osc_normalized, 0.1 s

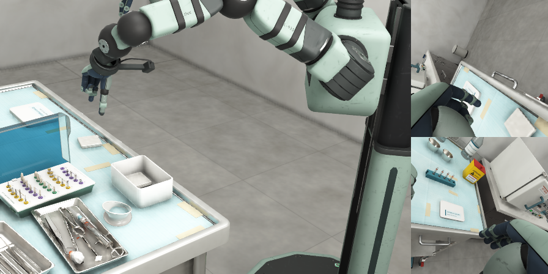R 559 59 1120, 0 0 -100, 100 0 0, 81, tips 13 -10 103, 18 89 104, 3 90 105, -11 90 102. L 625 255 969, 14 8 -99, -56 83 -1, 46, tips 12 1 105, 13 -79 106, 5 -37 63, -8 -34 56. Camera 267 1405 1474, 8 -89 -44, -99 -11 5

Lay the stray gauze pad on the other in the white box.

[0.001, 0.002, 0.000, 0.000, 0.000, 0.000, -1.00, 0.000, 0.000, 0.000, 0.000, 0.000, 0.000, 0.000, 0.000, 0.000, 0.000, 0.000, 0.000, 0.038, -0.015, -0.104, 0.008, -0.014, -0.043, -0.15, 0.000, 0.000, 0.000, 0.000, 0.000, 0.000, 0.000, 0.000, 0.000, 0.000, 0.000, 0.000]
